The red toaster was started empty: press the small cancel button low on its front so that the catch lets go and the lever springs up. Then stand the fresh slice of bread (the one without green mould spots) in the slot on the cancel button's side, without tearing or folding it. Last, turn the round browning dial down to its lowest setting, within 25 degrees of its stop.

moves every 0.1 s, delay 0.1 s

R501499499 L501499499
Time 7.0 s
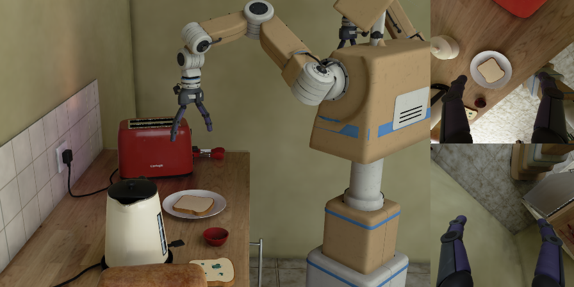C519 R629589750500600500425500434126t500426646i500574647e634511691 L479621623500600500575500566126t500575646i500426647e531535631

R501497499 L501497499
R501492499e498495503 L501491499e498501504
R502485499e496489504 L501484499e497499507
R501479499e496483504 L501479499e497494507
R501474499e499480504 L501474499e497489504
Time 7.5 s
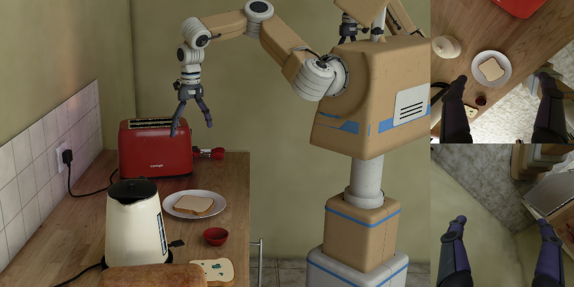C519 R629583750500600500425500434126t500426646i500574647e634507692 L479616623500600500575500566126t500575646i500426647e531533633

R501471499e500479504 L502471499e498486503
R502475499e499481504 L502476499e497486502
R502476499e499480504 L501476499e497485502
R501478499e499480504 L501477499e497484501
R501479499e498481504 L501478499e498483501
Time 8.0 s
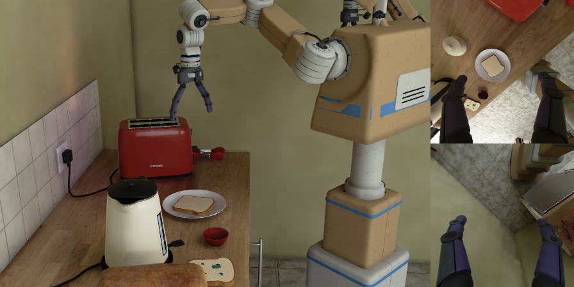C519 R629570750500600500425500434126t500426646i500574647e633496692 L479602623500600500575500566126t500575646i500426647e530525635

R501477499e498481504 L501477499e498480500
R501477499e498481504 L501478499e498480499
R501476499e498481504 L501476499e499478499
R502478499e498481504 L502477499e499479500
R502480499e496483504 L502479499e499481500
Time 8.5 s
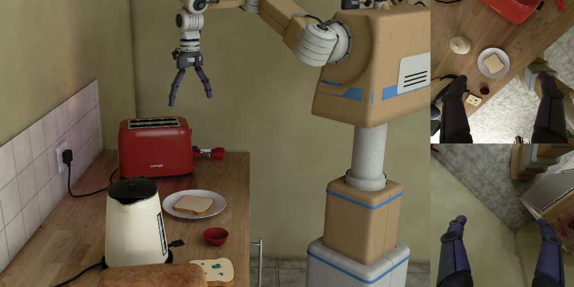C519 R629559750500600500425500434126t500426646i500574647e632487692 L479592623500600500575500566126t500575646i500426647e530516635

R501484499e494485505 L501484499e498483501
R501489499e494491504 L501489499e498488500
Re496498504
hold
hold
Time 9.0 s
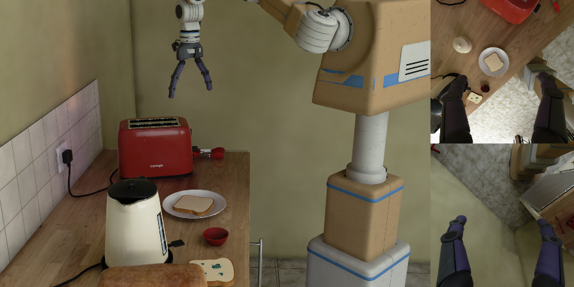C519 R629554750500600500425500434126t500426646i500574647e629481693 L479587623500600500575500566126t500575646i500426647e530509635

hold
L500500497
L495504494500498502500
L489511488499497504500e492515502
L482517481499496507500e490524504
L476522474498495510500e488531504
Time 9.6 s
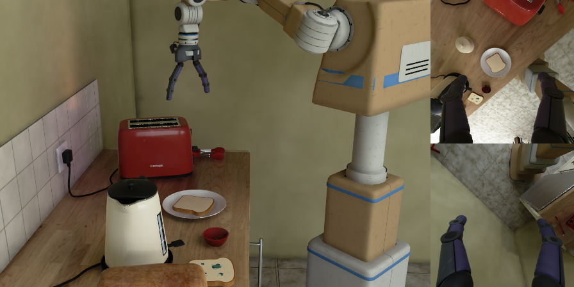C519 R629554750500600500425500434126t500426646i500574647e630481693 L476590620497600499573503568126t500575646i500426647e527514636

L470524465496495513500e487539504
L465523456493497516500e487547503
L462519449491499520500e489552501
L459514444488503522500e491557497
L459505445486508523500e494562493
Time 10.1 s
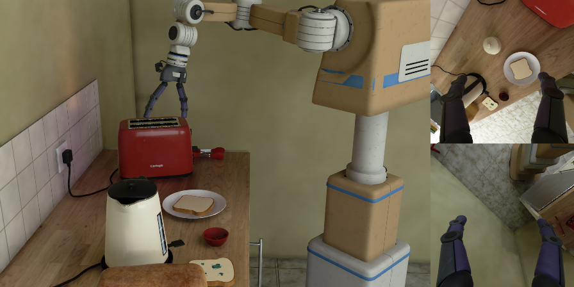C519 R629554750500600500425500434126t500426646i500574647e629481693 L459601601474596489566526571126t500575646i500426647e521532637

L461496450483513524500e498565489
L464487459481519524500e503566484
L469483472479524521500e507565480
L475480488479527518500e511561476
L483484503479530514500e515557473
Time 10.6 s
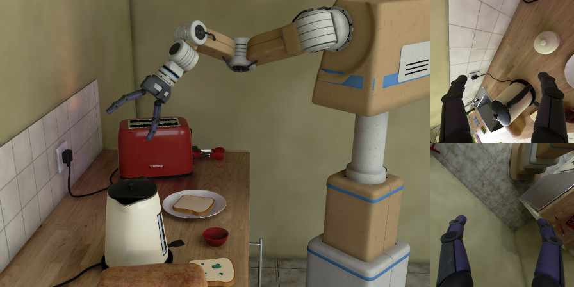C519 R629554749500600500425500434126t500426646i500574647e630481693 L438599578435572476562568538126t500575646i500426647e520564629

L490489515480533510500e516553470
L498496524481533507500e519546470
L505502528483531504500e519539471
L510507529486528501500e517532473
L512509525489523499500e514523477
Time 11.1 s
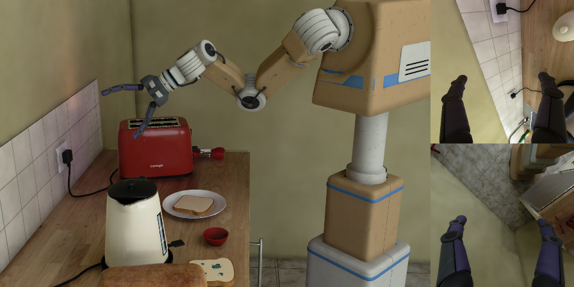C519 R629554749500600500425500434126t500426646i500574647e630481693 L433596588417556498554580473126t500575646i500426647e529592612

L512508519492518499500e511516483
L510506513495513499500e508510490
L507501506e504504496
L504498501500502500500e501499500
L502498500
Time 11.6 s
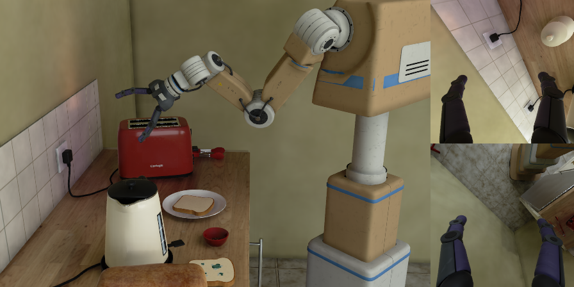C519 R629554749500600500425500434126t500426646i500574647e630481693 L437599596419558511547575453126t500575646i500426647e533597606

hold
hold
L505498503499501500500t500488500i500512500
L509499507499504500500
L516501512498507500500t500489500i500511500
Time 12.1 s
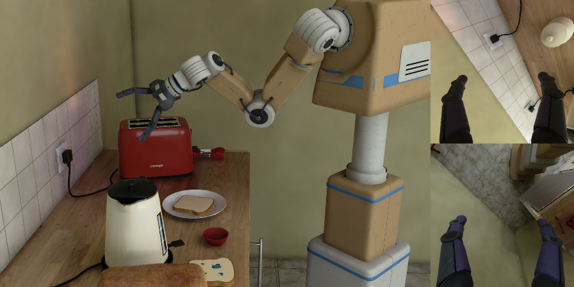C519 R629554750500600500425500434126t500426646i500574647e630481693 L438600597419558512547574452120t500568647i500432647e534598605

L521501518497509500500t500493499i500510499
L528503524495513500500t500494500i500511500e512519461
L534505530494516500500t500494500i500511500e517520454
L539507535494518499500t500494500i500512500e519516458
L540506537494519499500t500493500i500512500e515509468
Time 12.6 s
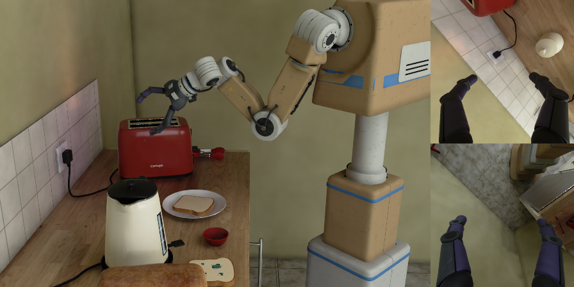C519 R629554750500600500425500434126t500426646i500574647e630481693 L449602608422559522537570439093t500557646i500447647e539605591

L541507538494519500500t500493500i500512500e511505473
L541508539493519500500t500492500i500512500e506503476
L540509539493518500500t500492500i500505500e501500478
L540509539493518500500t500492500i500505500e495497480
L539510538493518500500t500492500i500504500e488495483
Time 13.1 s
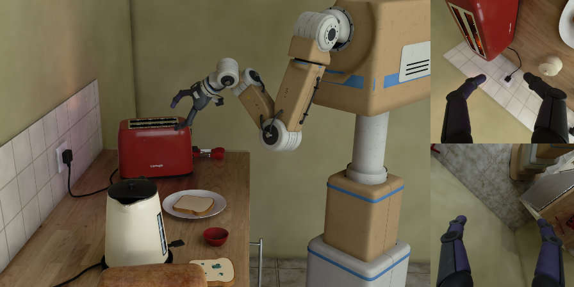C519 R629554750500600500425500434126t500426646i500574647e630481694 L469608628432564537515561422066t500546646i500463647e544607573

L539512539492517500500t500490500e481492487
L538513539492517501500t500494499i500511498e476489494
L538515540491516501500t500496500i500501500e473488503
L536518539490514501500t500493499i500509498e473488512
L534522538490513502500t500499501i500496501e476489522
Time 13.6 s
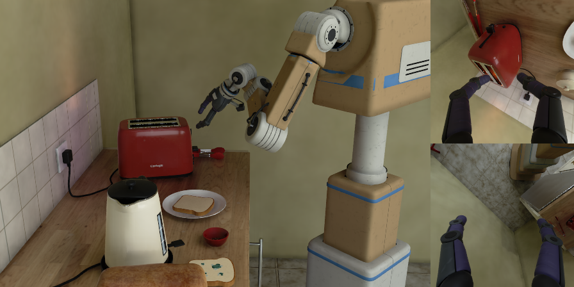C519 R629554749500600500425500434126t500426646i500574647e630481694 L489618650444570544488546412048t500535646i500470646e527599567

L531527536489511503500
L526531533488508504500t500502500
L519536529488504505500
L512538523488500506500
L503540516488496508500
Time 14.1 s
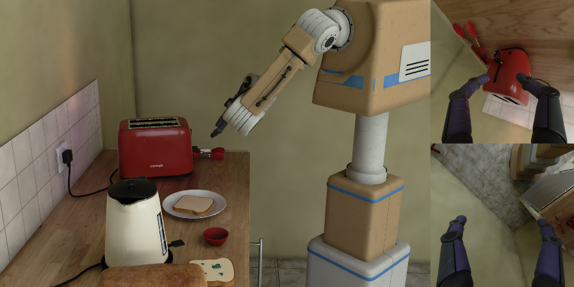C519 R629554750500600500425500434126t500426646i500574647e630481693 L499636667444575535475525406049t500533646i500468647e518593586

L493540508489493509500
L486538501491490509500
L483533497493489509500
L483527495495489508500
L486520494496491506500
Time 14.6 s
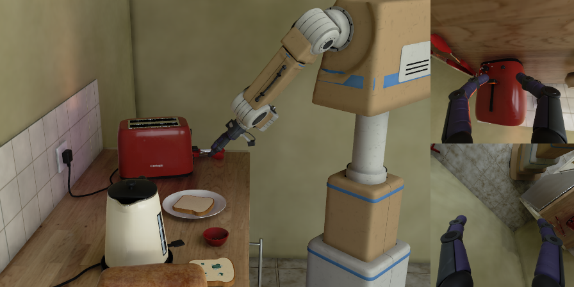C519 R629554750500600500425500434126t500426646i500574647e630481693 L493656670428568511488504401049t500533646i500467647e528595603

L490513494497494504500
L494507495498496503500
L497503497
hold
L500498499
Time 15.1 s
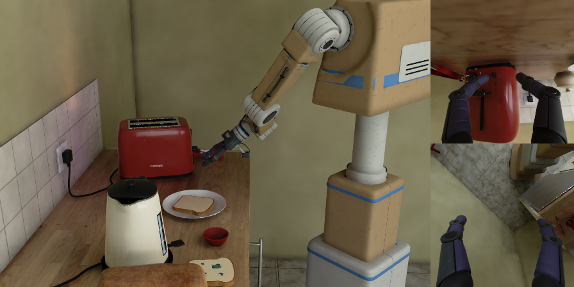C519 R629554750500600500425500434126t500426646i500574647e630481693 L489662668423564502497499400049t500533646i500467647e532596607

hold
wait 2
L501497498
hold
L501497498
hold
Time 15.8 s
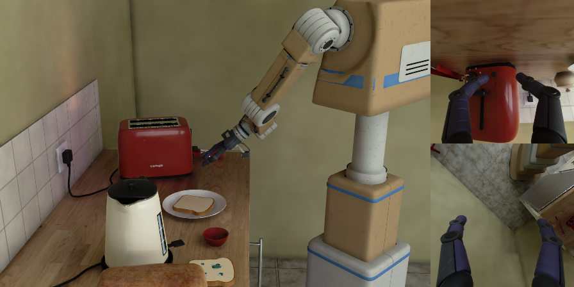C519 R629554750500600500425500434126t500426646i500574647e630481693 L489661667423564502497500400049t500533646i500467647e532596607

hold
hold
L496501498
L492504497
L487507496
L483508496
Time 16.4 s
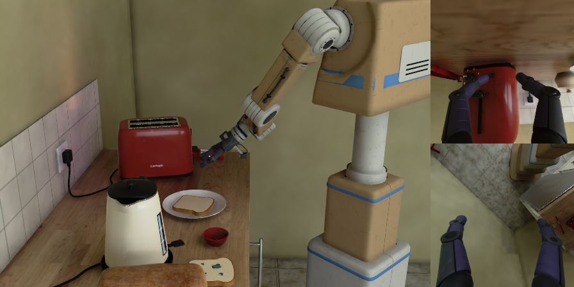C519 R629554750500600500425500434126t500426646i500574647e630481693 L487663667423564502497499400049t500533646i500467647e532596607

L483507496
L487504496
L491501496
L494498497
L496497497
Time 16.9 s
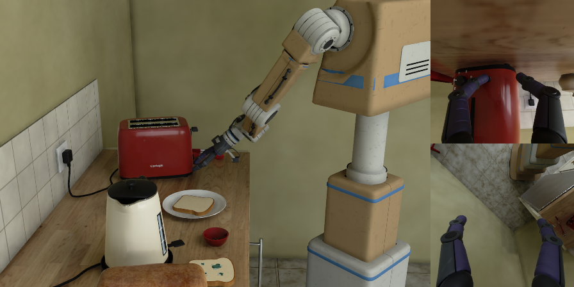C519 R630554750500600500425500434126t500426646i500574647e630481693 L480666666424565502496499400050t500533646i500467646e532597606

L500496498
L508494500
L517491502
L520492502
L516493501
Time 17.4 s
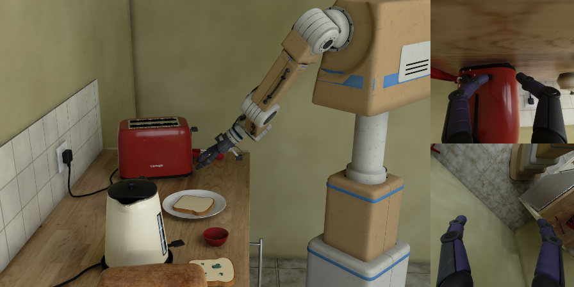C519 R629554750500600500425500434126t500426646i500574647e630481693 L485664667424564502497500400050t500533646i500467647e532596606

L509496500
hold
L501498499
L501498499
L500498498501500500500
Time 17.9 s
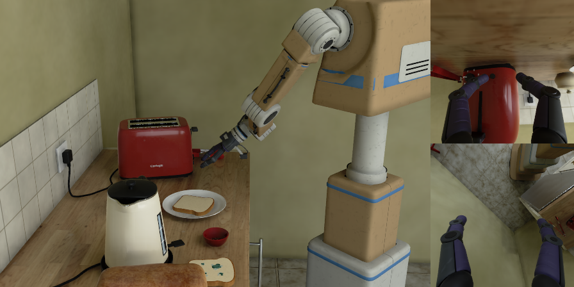C519 R629554750500600500425500434126t500426646i500574647e630481693 L487663667423564502497500400050t500533646i500467647e532596607

L498497493502499500500
L495495487504498499500
L491492476507497498500
L487489465511496497500
L483487455514495496500
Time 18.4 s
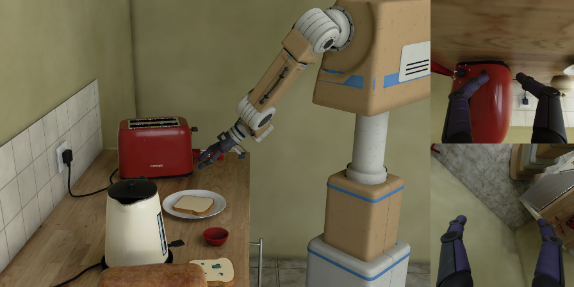C519 R630554750500600500425500434126t500426646i500574647e630481693 L484660658425566506501510401050t500533646i500467647e525597595

L480487449515494496500
L480487446515493496500
L481487445516493495500
L484488446515493494500
L484489445515493494500
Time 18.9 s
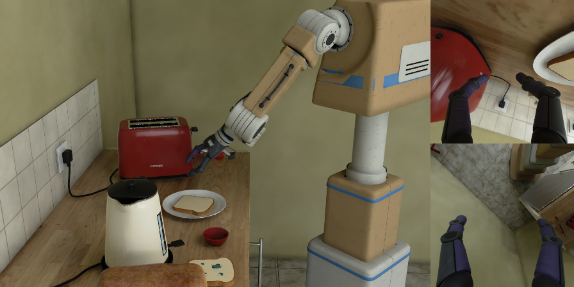C519 R629554749500600500425500434126t500426646i500574647e630481694 L475654631431570516515536408050t500533646i500467647e522593559

L486492445514494493500
L489495444513495492500
L494500445510495489500
L500505446508496487500
L505509453505497486500
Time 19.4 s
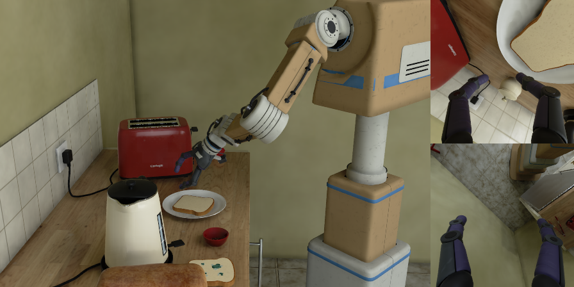C519 R629554749500600500425500434126t500426646i500574647e630481694 L470654602441577525531550419050t500533646i500467647e529580531

L509511463502498487500
L509510475500499490500
L507507486499500494500e494490497
L505503494499500497500e495495500
L503500497
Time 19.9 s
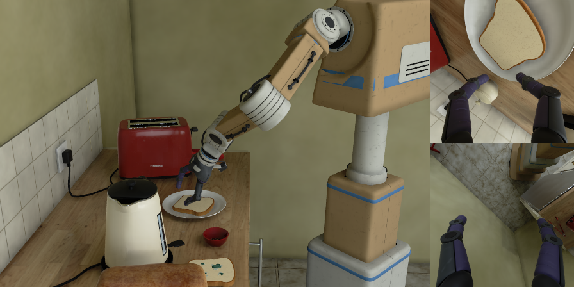C519 R629554749500600500425500434126t500426646i500574647e630481694 L474659591453584526540546421050t500533646i500467647e528573526

hold
hold
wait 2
L502499501
L502499502
hold
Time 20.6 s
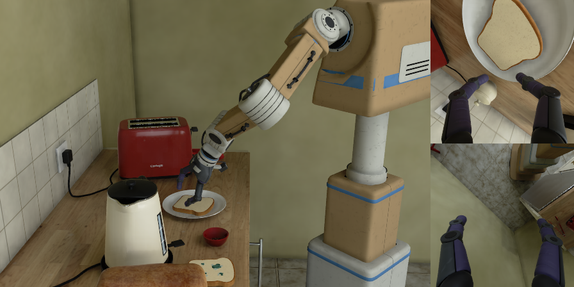C519 R629554749500600500425500434126t500426646i500574647e630481694 L474659591454585526540546421050t500533646i500467647e527572526

hold
hold
L501501500
L501506500
L502511501
L503514502500501500500
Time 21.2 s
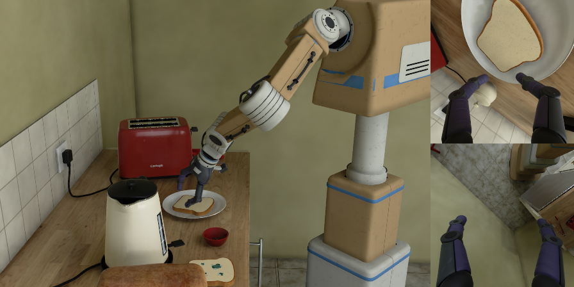C519 R629554749500600500425500434126t500426646i500574647e630481694 L474662591454585526540546421050t500533646i500467647e528575527

L504512506
L505507511
L507502516
L509499519
L510498521
